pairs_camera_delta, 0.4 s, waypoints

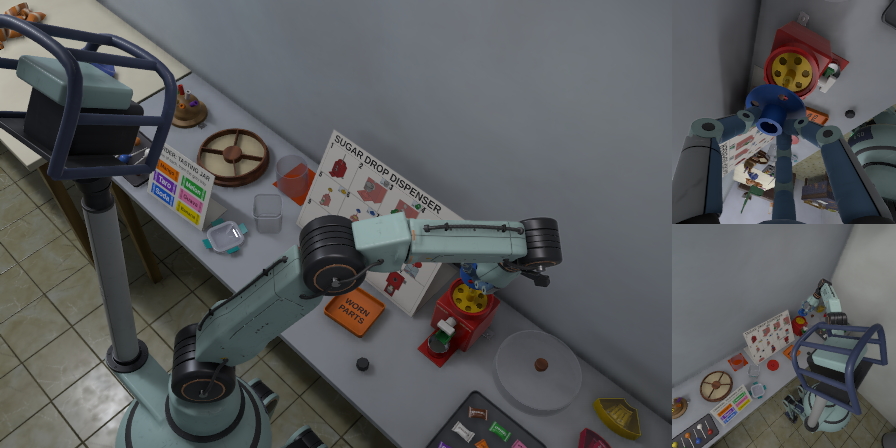R 289 103 1258, -20 28 94, -78 54 -32, 16, tips 0 -37 148, 6 3 145, -4 2 144. Base. Camera 1324, 1 -60 -80

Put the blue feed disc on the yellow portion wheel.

position x=+0 y=+39 z=+53 rotation rx=-0.1 ry=+0.0 rz=-0.1 grip=-15 thumb thumb_x=+0 thumb_y=+27 thumb_z=-10 index index_x=-11 index_y=-18 index_z=-13 middle middle_x=+9 middle_y=-17 middle_z=-11 | base forward=+0 left=+0 turn_left=+0.0
